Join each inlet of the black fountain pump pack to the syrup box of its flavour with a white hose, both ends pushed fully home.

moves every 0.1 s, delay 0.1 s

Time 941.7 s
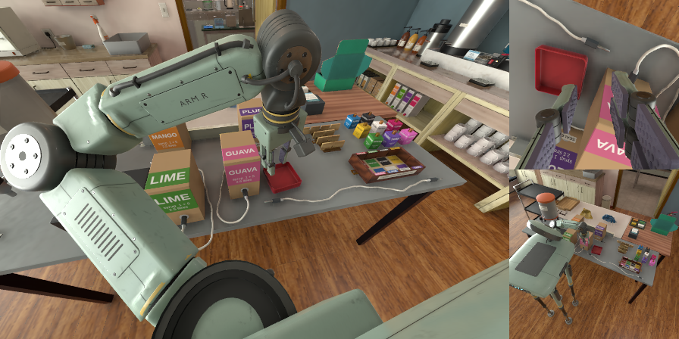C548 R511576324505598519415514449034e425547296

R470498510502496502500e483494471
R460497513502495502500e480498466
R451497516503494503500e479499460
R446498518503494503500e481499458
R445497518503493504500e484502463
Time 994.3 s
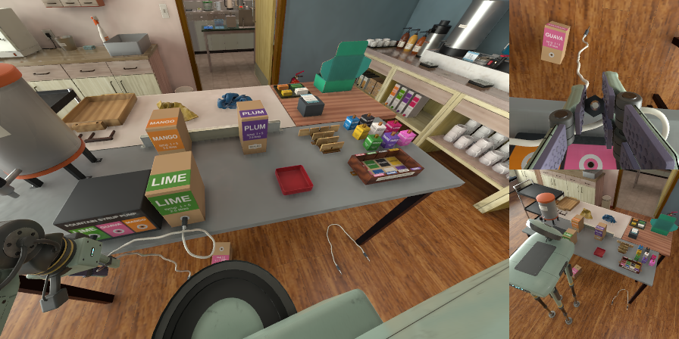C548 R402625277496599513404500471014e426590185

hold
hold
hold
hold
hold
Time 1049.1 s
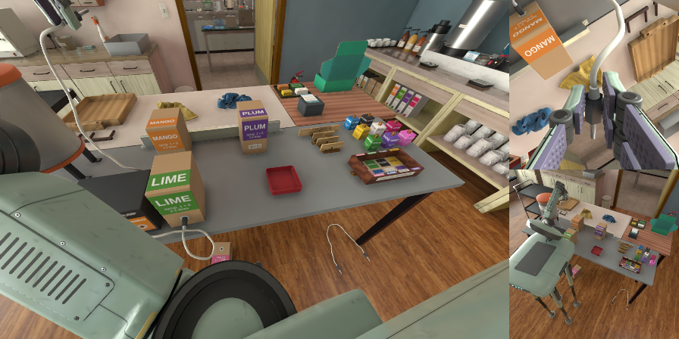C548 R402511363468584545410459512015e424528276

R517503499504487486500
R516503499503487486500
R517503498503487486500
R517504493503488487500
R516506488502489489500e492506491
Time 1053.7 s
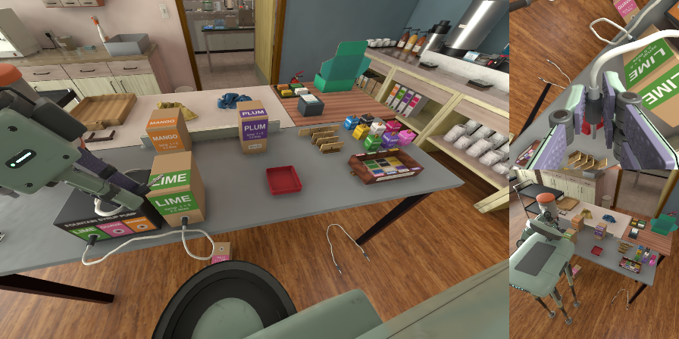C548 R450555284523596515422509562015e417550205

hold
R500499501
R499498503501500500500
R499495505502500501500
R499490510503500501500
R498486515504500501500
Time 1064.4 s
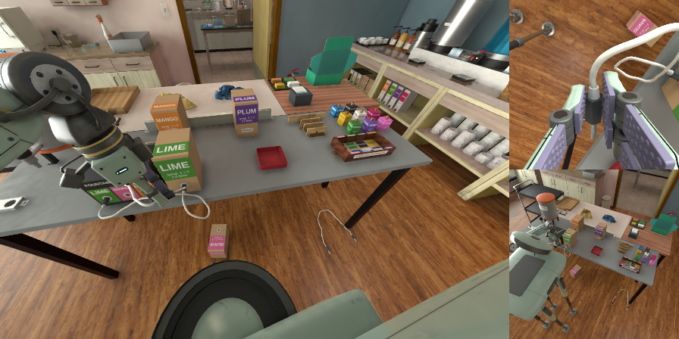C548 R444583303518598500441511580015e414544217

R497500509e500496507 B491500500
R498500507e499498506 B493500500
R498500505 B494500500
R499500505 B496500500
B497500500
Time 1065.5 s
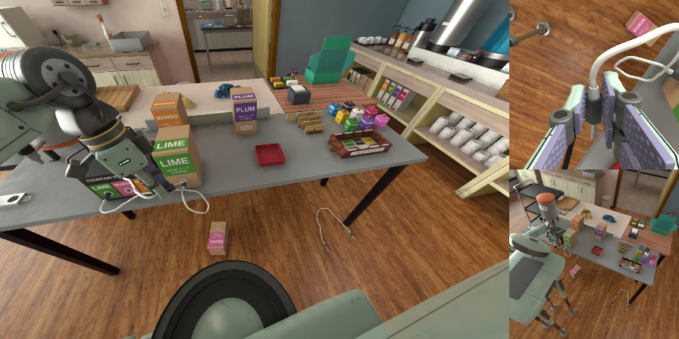C548 R443583308518598500442510580015e414542221

R515511503503508501500
R519514504503510501500
R521517504504512500500e495508507
R520520503504512500500
R517522503503510500500
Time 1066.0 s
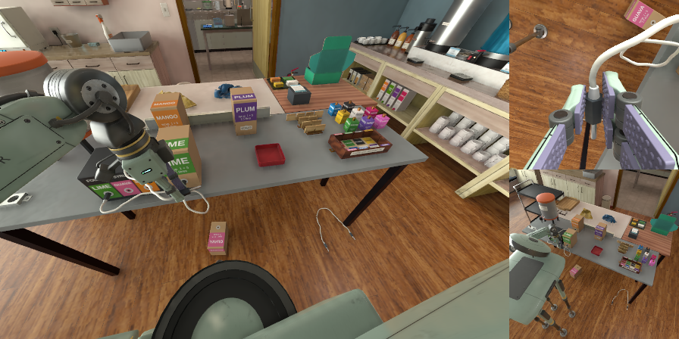C548 R451589309517599502455506589015e411546224

R513524502502508500500
R509525501502507500500e495512503
R508528499502507500500e496513502
R507528499501506500500e495514502
R505526499501505500500e497511502
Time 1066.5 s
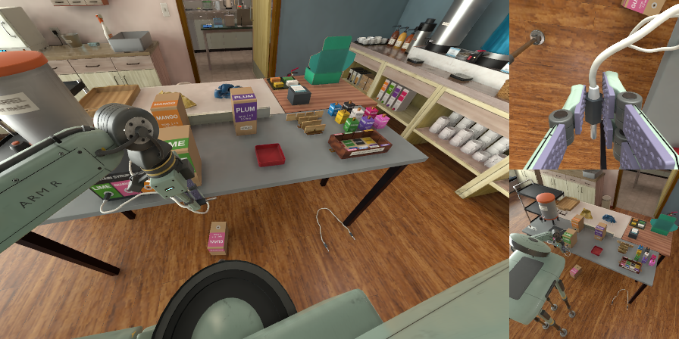C548 R457602310517598504469502595015e408552227

R504521500501504500500e497509502
R502514499501503501500
R502510499
R501505500500501500500
hold
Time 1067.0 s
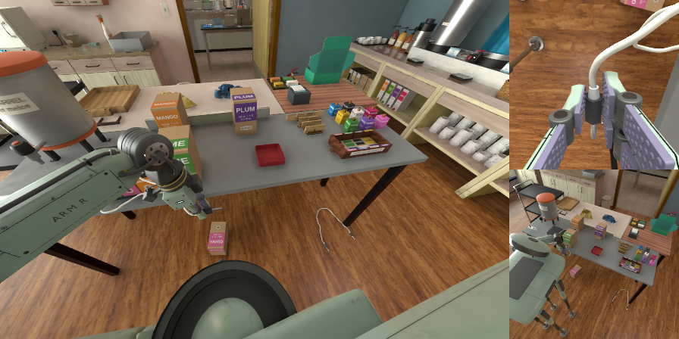C548 R460613310517599504476500597015e407557228

hold
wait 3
R499500499
hold
hold
hold
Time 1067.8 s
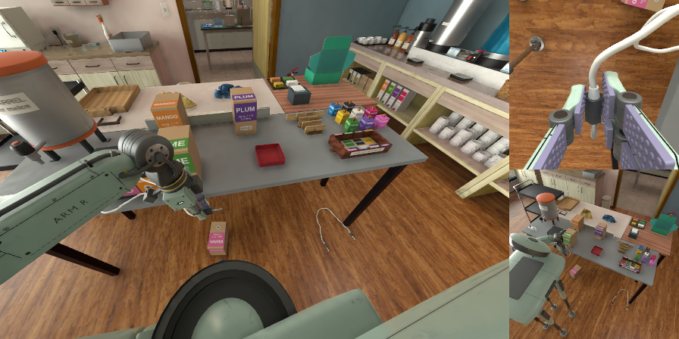C548 R459613309517598503476501597015e407558227

R501500500
R503501499
R506504497499501499500
R508506496498502498500
R510506496498503498500
R511506495498503498500
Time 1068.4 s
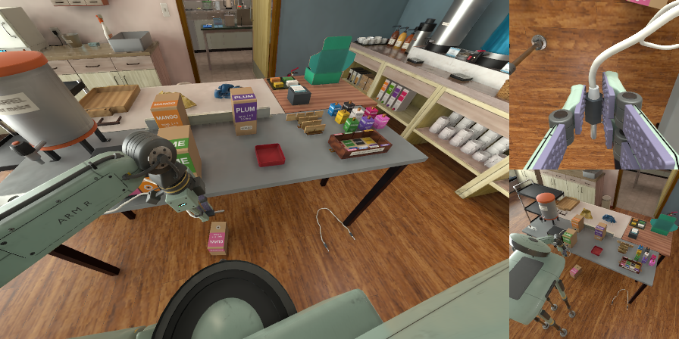C548 R461614308518598502477502597015e406558228

R511506495498502498500
R511507495498502497500
R510507495499502497500
R510506495499502498500
R507504497499502499500
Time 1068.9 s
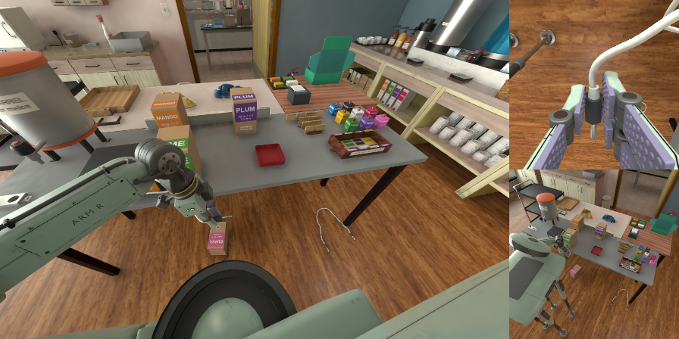C548 R467618306522597498482506598015e405561231

R505502499499501499500e500498503
R502501499
hold
hold
hold
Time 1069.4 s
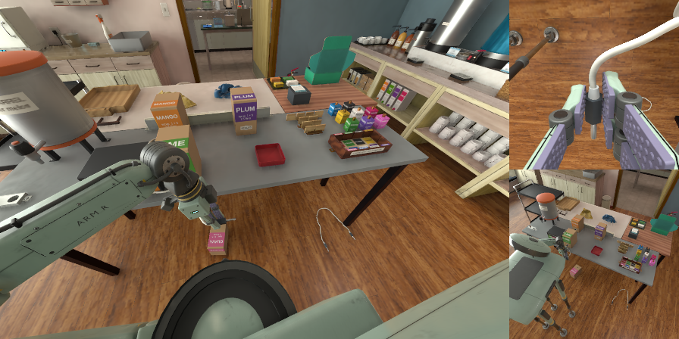C548 R469619305524597497483507598015e405561231

R499500501499498500500
R498500502499494501500
R496499502498489501500
R494499502497485502500
R493499503497482502500e504486496
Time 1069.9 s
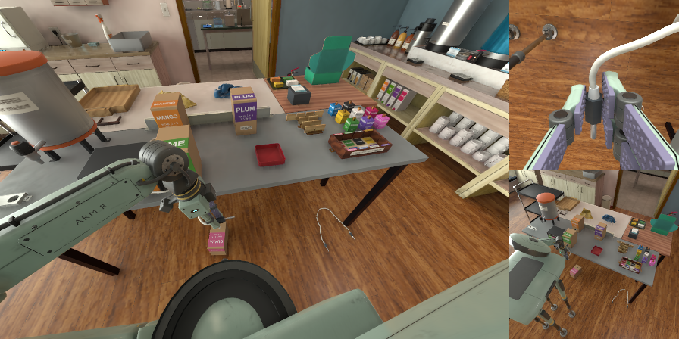C548 R468618306523597497472509596015e406559231

R493499504497481502500e505484497
R494498504497480502500e504486497
R493499503496481502500e504486498
R493499503496481502500
R493499504497480502500
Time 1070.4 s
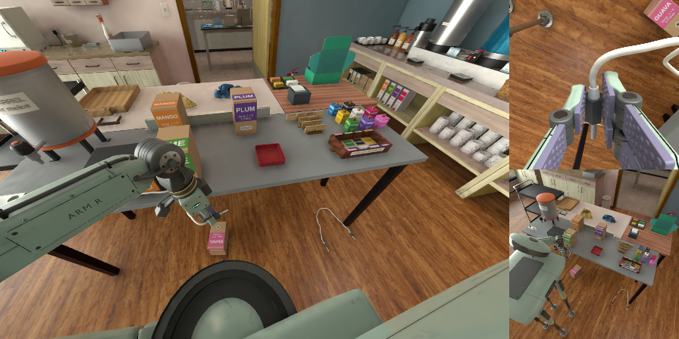C548 R464618307520598498441514580015e408552230

R493498504497481502500
R492498503497481502500e498505499
R491498503498481502500
R490499504499481502500
R490498504499481502500e502496495
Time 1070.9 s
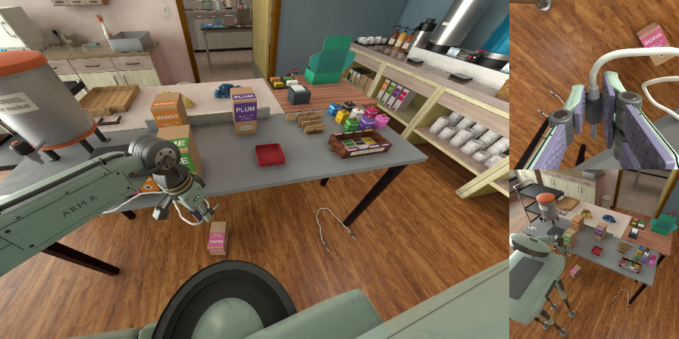C548 R460617309517599500417514553015e409550229

R490498503499481502500e499506496
R489498503499480502500e499505496
R488498504499480502500e502496496
R489497504499480502500e502495496
R490498503499481503500e498506499
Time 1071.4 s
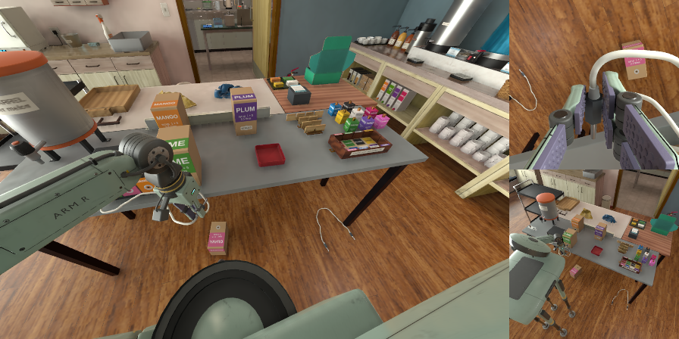C548 R454616311513599503403512520015e409550227

R490498503499481503500
R490498504499482502500
R492498503499487501500
R495499501500492501500
R497500500500496501500
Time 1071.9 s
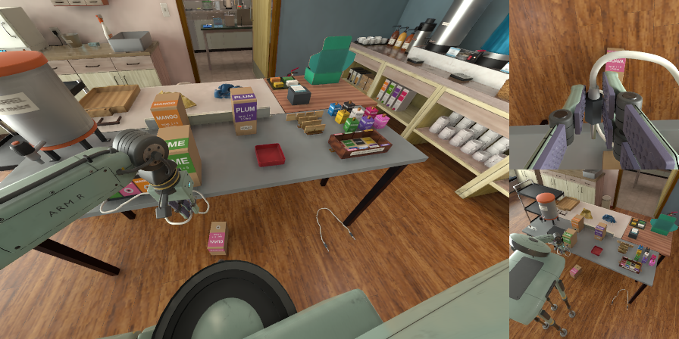C548 R450615313508600505401509491015e409549227

R499500500
hold
hold
R498498499501499498500
R495496497502498496500
R489493494502497494500
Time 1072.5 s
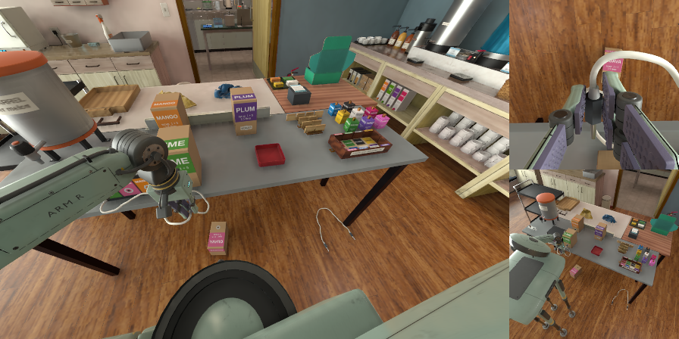C548 R449615312508600506401509488015e410549225

R485490492503496491500
R481488490504496489500
R478486489505495488500e507521467
R477486488505494488500e508521469
R477488489504495489500e507518475
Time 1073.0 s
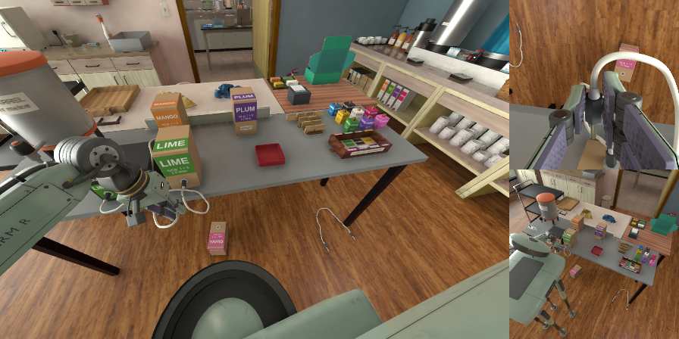C548 R441609308524596514405526482015e412558211

R476493490503496492500e506516480
R474497490502496494500e506512483
R473501490502496497500
R472503491501496499500
R471505491501496500500
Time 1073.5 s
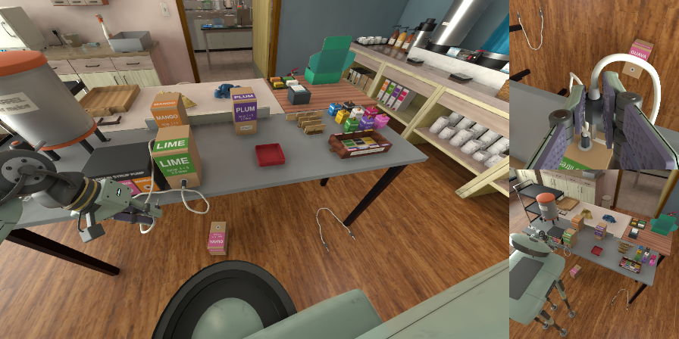C548 R428606302536591522412541477015e415567200

R472505492501497501500
R473506493501498501500e503503494
R476508494500499502500
R480512497500500504500
R484515500501501506500
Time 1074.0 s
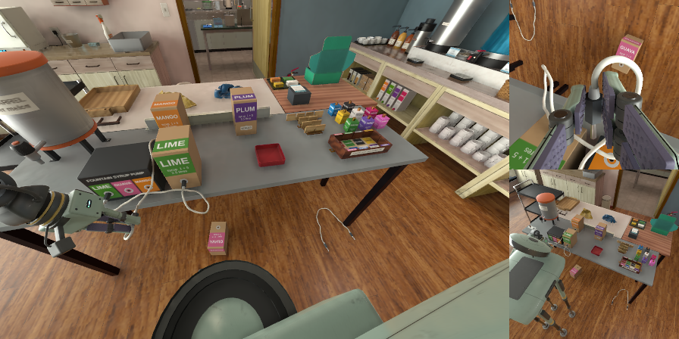C548 R413609298534591525412540473015e417570197

R488516502501503507500
R491515502501503506500
R494512502501503505500
R496507501
R499503501
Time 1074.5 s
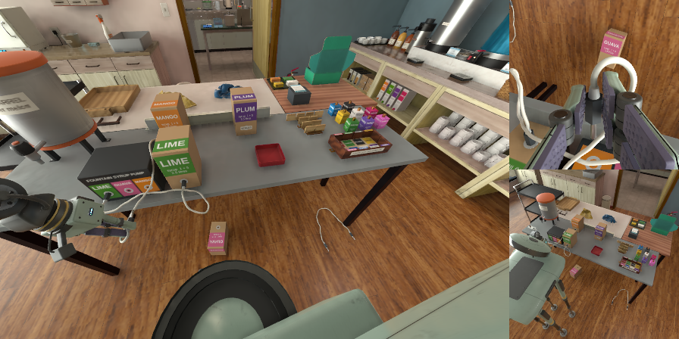C548 R407617299526593525408532478015e416574197

hold
R500500500
hold
R500500500500500501500
R500498502
R500496505499500502500
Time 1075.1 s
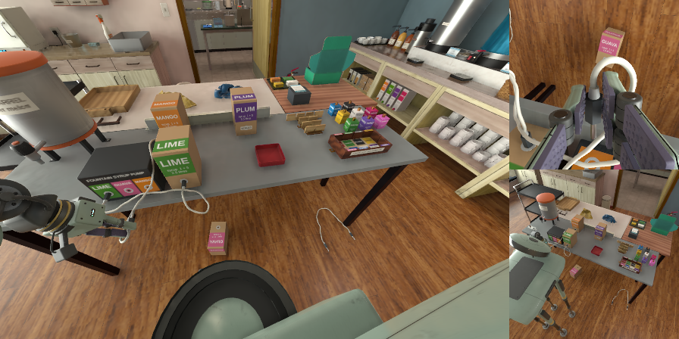C548 R407618299525593526407531478015e416574197

R500493510499500504500e496487509
R500490515499500507500
R500488518499500508500
R499488520499500508500
R499492523498499509500
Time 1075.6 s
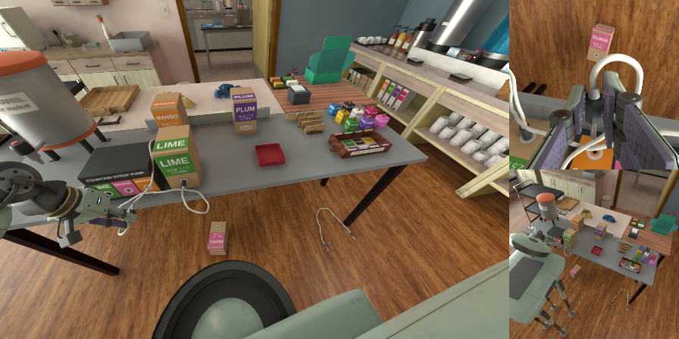C548 R407613305517596524405522478015e414568202

R499496524498499509500e493480524
R498499524498499509500
R498500523498499508500
R498504521498499507500
R498508516498499506500
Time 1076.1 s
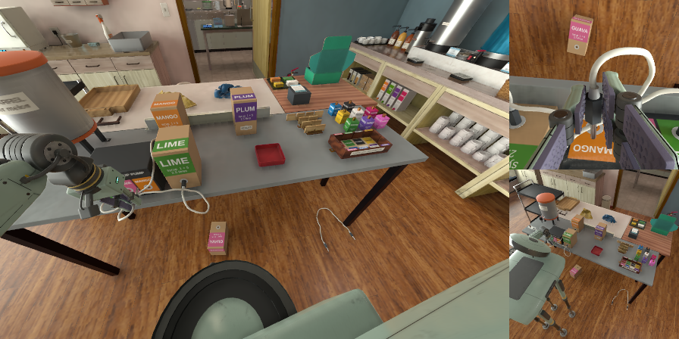C548 R406611317502598520403506476015e410559215

R499511510499499504500
R500514505
R500516503
R500517502e498506502
R500516501e499503501
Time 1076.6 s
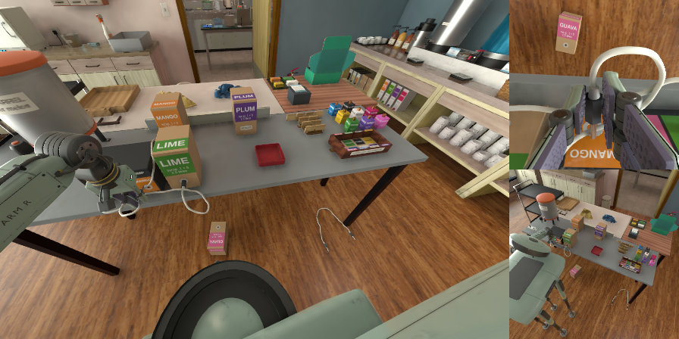C548 R405617322496598518403500475015e408560221

R500514500
R500510500
R500506500
hold
hold
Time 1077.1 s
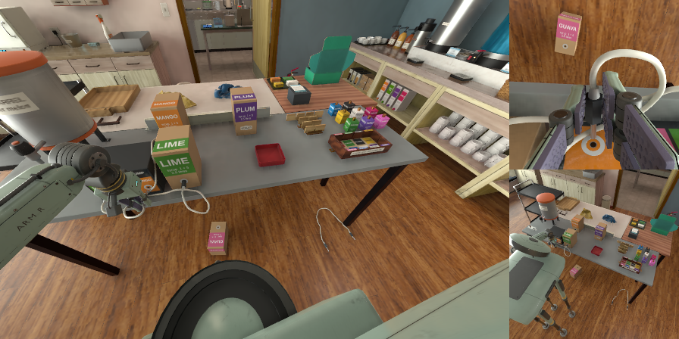C548 R405624323496598518403500475015e407562221

hold
hold
R499500503500499500505
R498500506
R497500508
R497500508
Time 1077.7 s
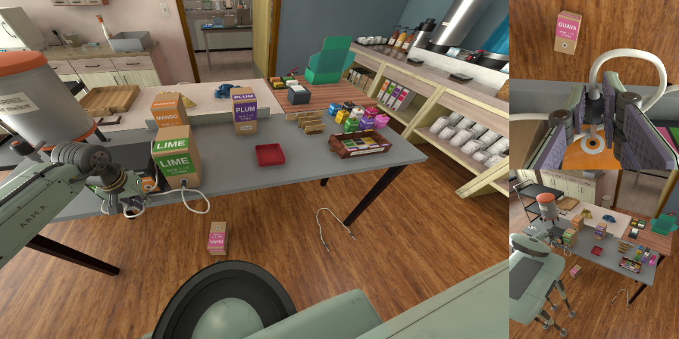C548 R405624324495598518403500474015e407562222

R497500509
R498500510
R497500510
R497499510
R498500510
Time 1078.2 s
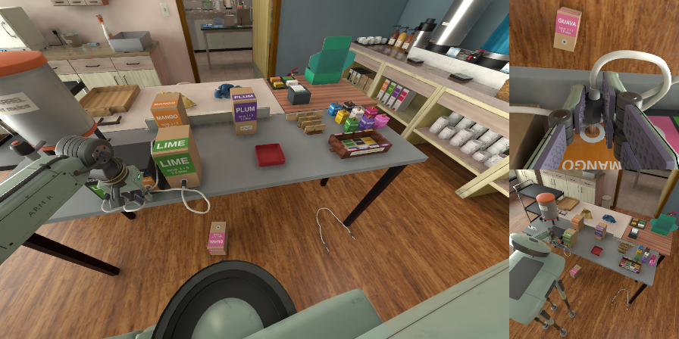C548 R404624329496598518403500474015e406562227

R497500510
R497500511
R497500512
R496500514e499497511
R496499516
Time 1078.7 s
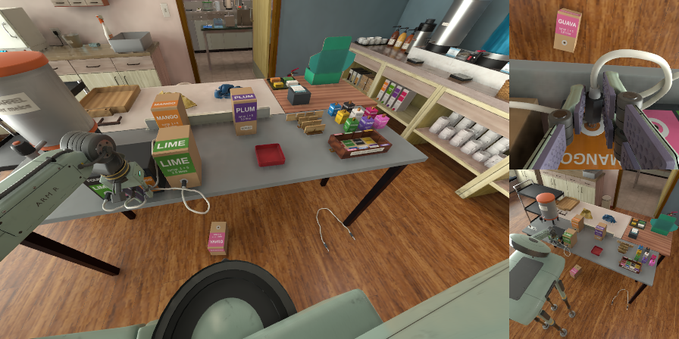C548 R403624332496599516403500474016e405563232

R496499514
hold
hold
hold
R498499503503499501510
R498499501503499501507
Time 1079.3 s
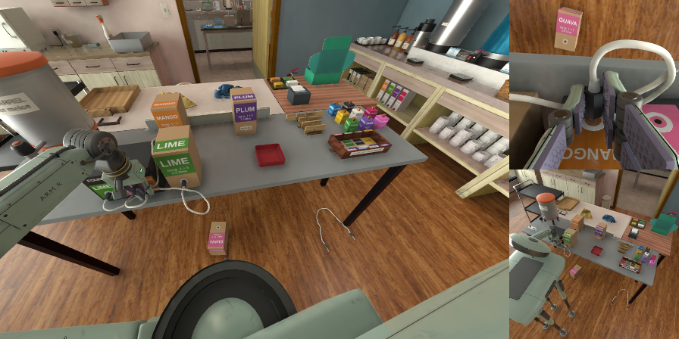C548 R402624334497599515403501475015e404562235

R499500498
hold
hold
hold
hold
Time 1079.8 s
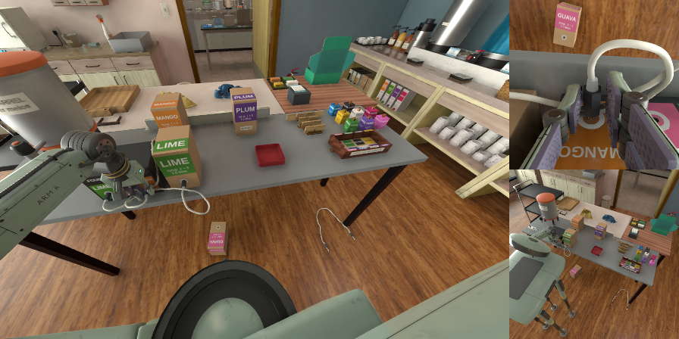C548 R402624334496598518404500474022e405562232

hold
R501500496
R502500493
R502500494
hold
hold
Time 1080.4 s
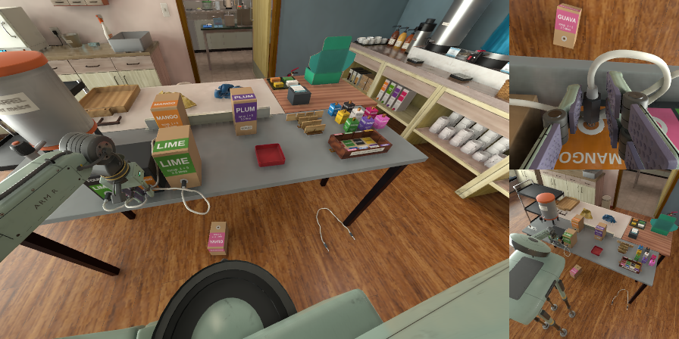C548 R403624332495598518404500474022e405562230

hold
R499496500500500500533
R500493500
R500488500501499501500
R500485501502498501500
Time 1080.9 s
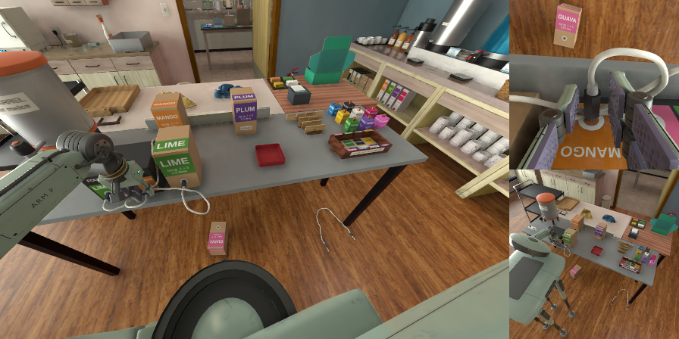C548 R403622332495598518404500474031e405562230

R500483503505495502500e503491494
R501484505508493502500e504492491
R501487505507493502500
R500492503505495502500
R500496502503497501500
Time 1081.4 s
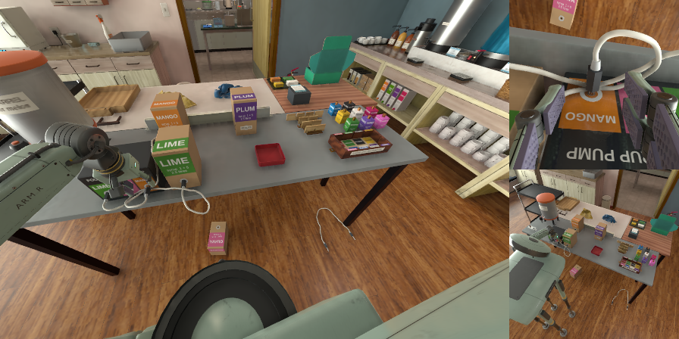C548 R403613334490596527407500464055e407558227

hold
hold
hold
R500504502500499500500
R499509504500498500500
R499512505500498500500
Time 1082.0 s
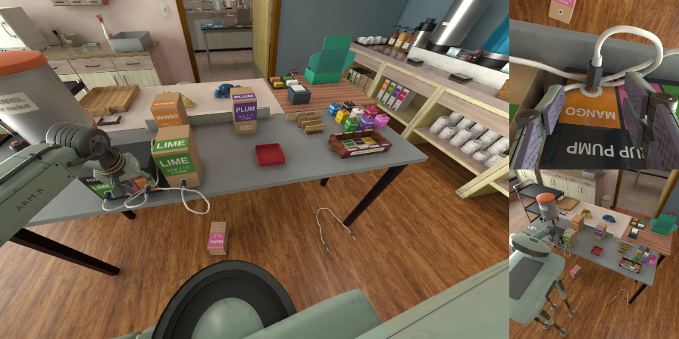C548 R403614334488595528408500462055e407558226

R500513504500498500500
R500514502
R500514501
R500514500
R500514500e499504500
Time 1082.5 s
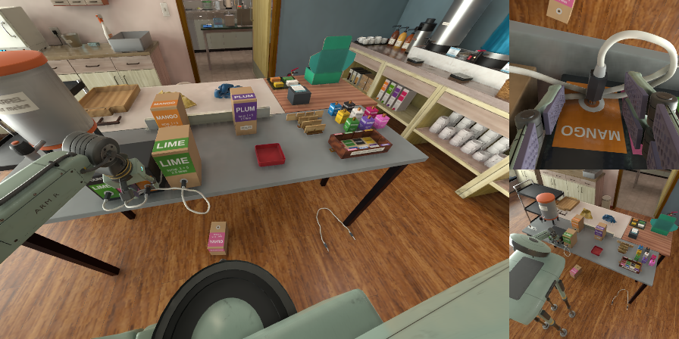C548 R403621336488595528408500460056e406561228

R499515500e499503500
R500514500
R500514500
R500514500
R500511500
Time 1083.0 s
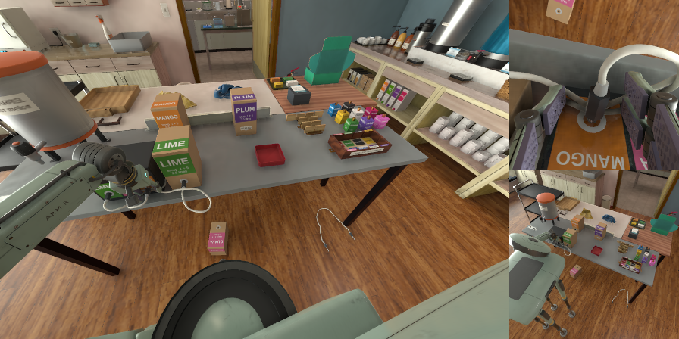C548 R403627336488595529408501460055e405564228

R499507501500499500497
hold
R500499499500500501500
hold
hold
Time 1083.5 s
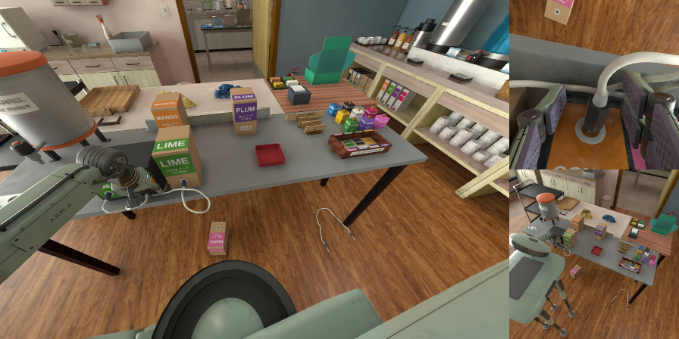C548 R403629336487595528409500459053e405565228

hold
R501500498499503499472
R501500495499507499500
R501498492498509499500
R500495492497509499500
R499492494495508499500
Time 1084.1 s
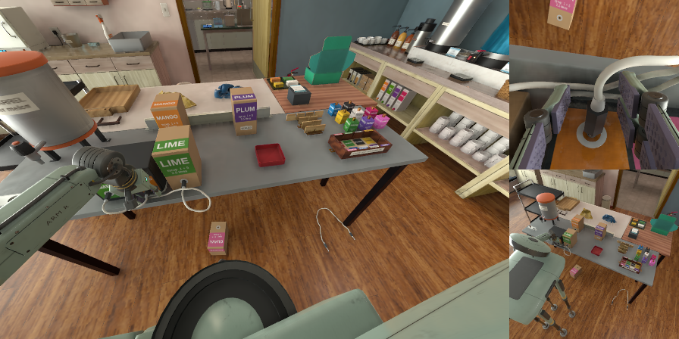C548 R403629334490596528406500467041e405566227

R499490497494506499500
R500490498494503499500e500489511
R501492499495502498500e500491509
R500495500e500495506
hold
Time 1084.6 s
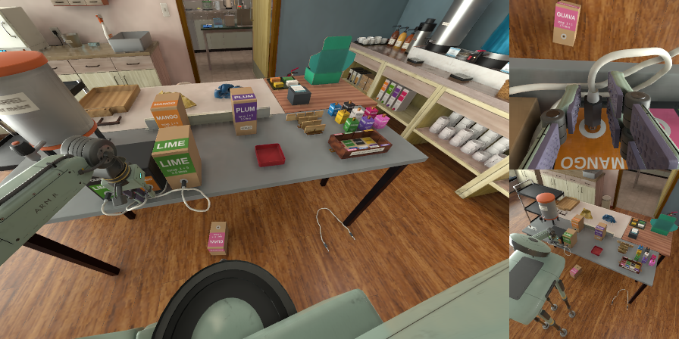C548 R403624332495598520403500476025e405562230

hold
hold
hold
R500500500500500500475
hold
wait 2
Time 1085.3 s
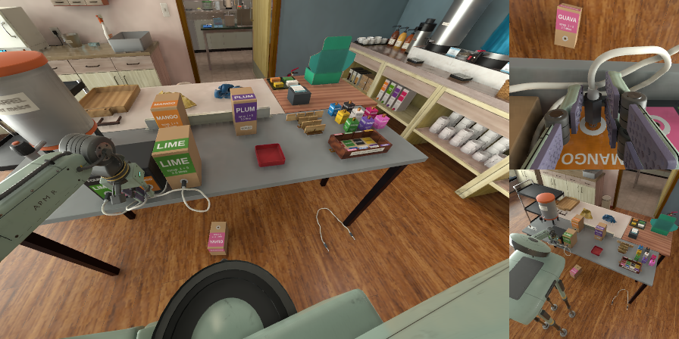C548 R403624332496598519403500476017e405562230

hold
hold
hold
hold
R499500503
R498501506
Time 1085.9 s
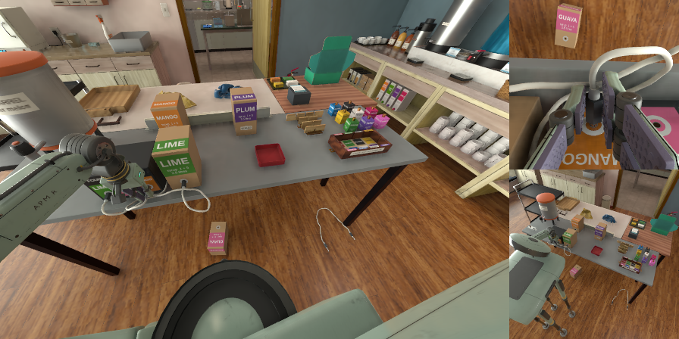C548 R403624332496598519403501476014e405562230

R497501509
R496501511
R496501513501500501500
R496500514
hold
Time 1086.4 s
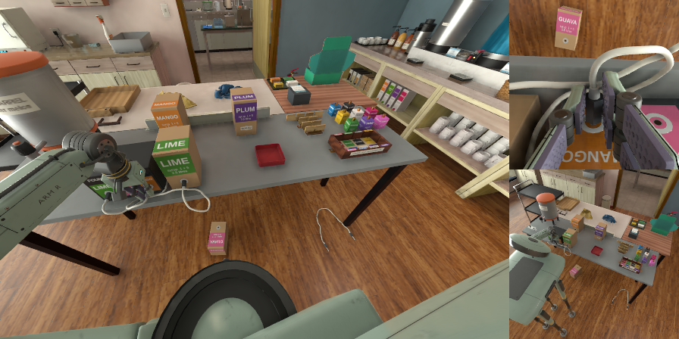C548 R403624334496599517403500476014e405562233

hold
hold
hold
R498500508502500504500
R498500509501500506500
R497500509502500503500
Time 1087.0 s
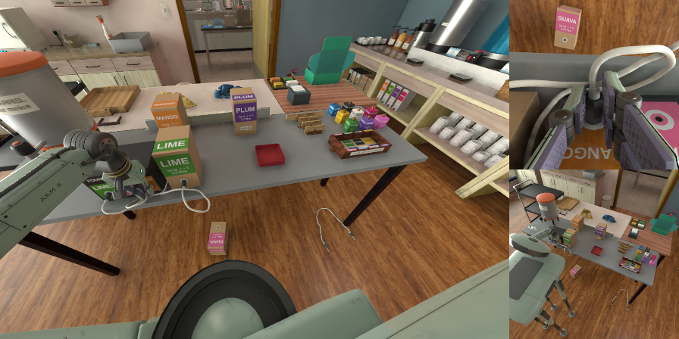C548 R402624335495598517403499476014e405562234

R497500509503501497500
hold
R497500509504500499500
hold
hold
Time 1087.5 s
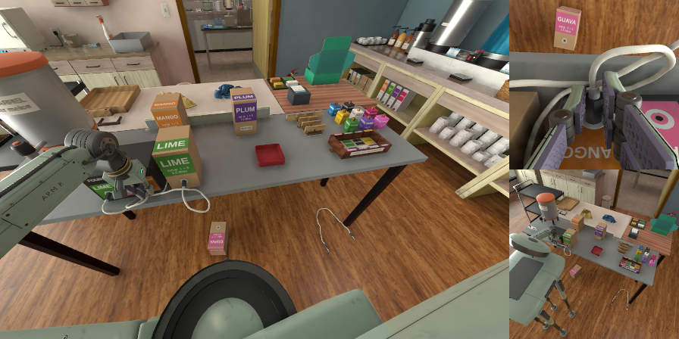C548 R402624335496599516403500477014e404562235

R498500504e501498497
R499500500
R500500499502500501500
hold
hold
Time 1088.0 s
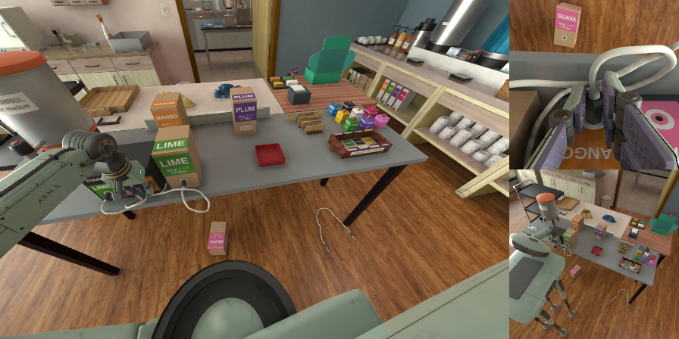C548 R402624334496598518403500476014e405561233

hold
R499500500501500500516
R499499501
hold
hold
hold
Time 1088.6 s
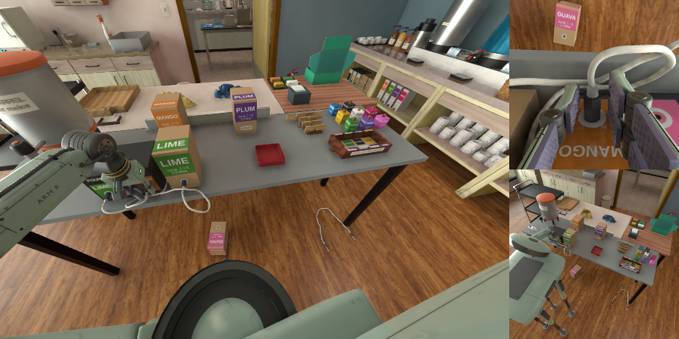C548 R402624335495598519403500476030e405562233

hold
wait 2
R500497499
R501492497
R502484492501501500500
R503479487503501501500
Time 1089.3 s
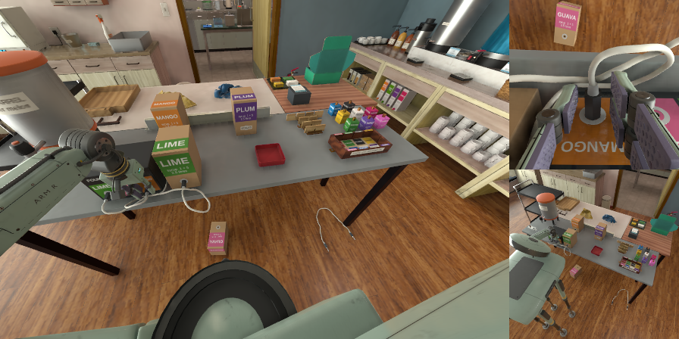C548 R402622334496598519403500476031e405561232

R505476479506501501500e509491468
R505476474508501502500
R505477472509501502500
R506481475509501501500
R505486481507501501500
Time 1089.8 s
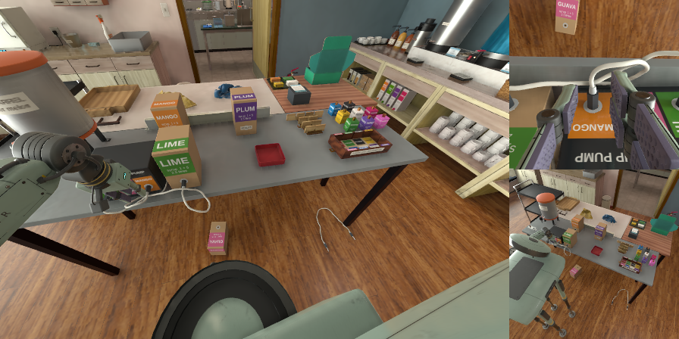C548 R405609322493595531402500478031e410558215

R503491487504501501500
R501496494
hold
hold
B499501500
B493505500
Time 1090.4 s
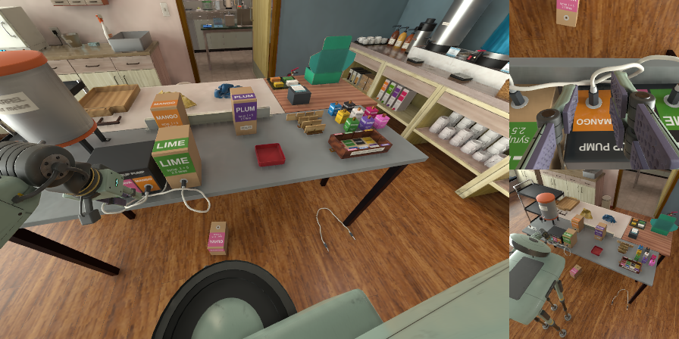C548 R406606317492593537402500479031e414561205

B481513500
B468523500
B458530500
B454533500
B456531499
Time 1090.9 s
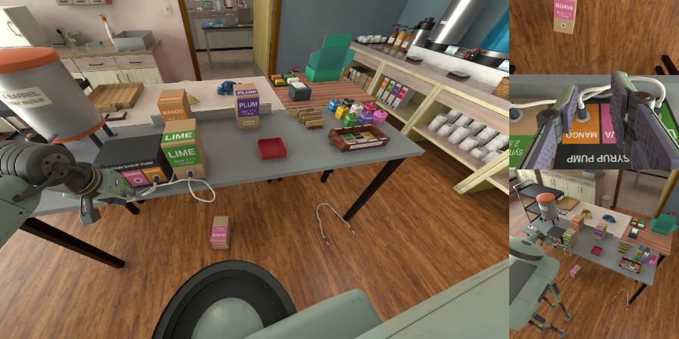C548 R406606317492593536402500479031e414560205

B464526499
B476517500
B489508500
R501501501500500500500
hold
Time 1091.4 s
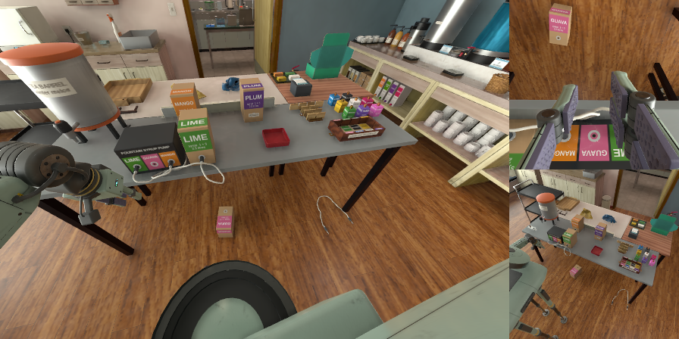C548 R406606317492593537402500479031e414561206

hold
hold
hold
hold
R500501500
R500503500
